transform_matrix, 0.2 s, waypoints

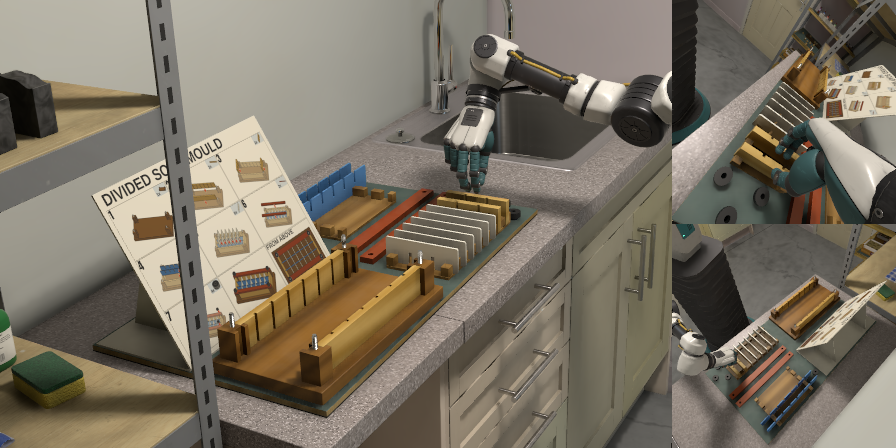R 503 -416 91, 0 0 -100, 29 96 0, 21, tips 16 29 124, 24 65 126, 6 65 125, -10 40 66, -22 39 59. Base. Camera 267 1453 815, 24 -89 -39, -97 -24 -6
matrix: -0.958 0.287 -0.003 0.503 0.287 0.958 -0.003 -0.416 0.002 -0.004 -1.000 0.091; gripper: 0.021; thumb: 0.016 0.029 0.124; index: 0.024 0.065 0.126; middle: 0.006 0.065 0.125; ring: -0.010 0.040 0.066; little: -0.022 0.039 0.059
base: 0.000 0.000 0.000

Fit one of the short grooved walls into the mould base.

matrix: -0.958 0.287 -0.003 0.502 0.287 0.958 -0.003 -0.416 0.002 -0.003 -1.000 0.082; little: -0.021 0.039 0.059
